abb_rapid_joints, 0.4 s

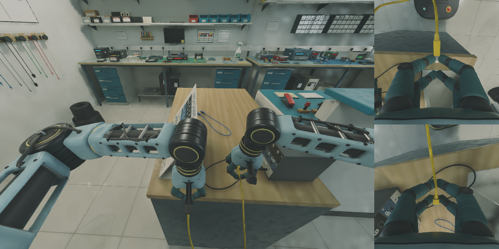R joints 104 55 -95 125 93 -89 -9, 403 -171 950, 11 -2 -99, 19 98 0, 0, tips 19 -4 129, 19 5 130, -19 10 130, -19 -13 131. L joints 90 20 -79 119 92 -100 10, 329 2 959, 5 0 -100, -1 100 0, 1, tips 19 9 130, 19 -8 130, -19 -5 130, -19 5 130. Torso joints 637. Base. Camera 141 1 1352, 80 2 -60, 2 -100 0
T_ROB_R: MoveAbsJ [103.6,54.5,-95.4,125.2,93.3,-89.1,-8.6], vmax, fine, tool0;
T_ROB_R: g_MoveTo 0.0;
T_ROB_R: Set_thumb [18.8,-3.6,128.9];
T_ROB_R: Set_index [18.6,5.2,130.0];
T_ROB_R: Set_middle [-18.6,10.2,130.4];
T_ROB_R: Set_ring [-18.6,-12.7,130.8];
T_ROB_L: MoveAbsJ [89.7,19.6,-79.4,119.0,91.8,-100.0,9.7], vmax, fine, tool0;
T_ROB_L: g_MoveTo 1.1;
T_ROB_L: Set_thumb [18.7,8.9,130.0];
T_ROB_L: Set_index [18.6,-8.5,129.8];
T_ROB_L: Set_middle [-18.6,-4.6,129.9];
T_ROB_L: Set_ring [-18.6,5.0,130.0];
Set_torso [636.9];
Set_base [0.0,0.0,0.0];

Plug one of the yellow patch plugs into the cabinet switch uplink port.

T_ROB_R: MoveAbsJ [103.5,54.5,-96.4,124.2,90.1,-90.4,4.7], vmax, fine, tool0;
T_ROB_R: Set_thumb [18.7,24.6,107.5];
T_ROB_R: Set_index [18.6,-35.6,91.1];
T_ROB_R: Set_middle [-18.6,-33.3,91.5];
T_ROB_R: Set_ring [-18.6,32.9,91.9];
T_ROB_L: g_MoveTo 0.0;
T_ROB_L: Set_thumb [18.7,-12.9,117.3];
T_ROB_L: Set_index [19.6,24.5,105.8];
T_ROB_L: Set_middle [-18.6,26.4,106.6];
T_ROB_L: Set_ring [-18.6,-26.2,106.6];
Set_base [0.0,-0.2,0.0];
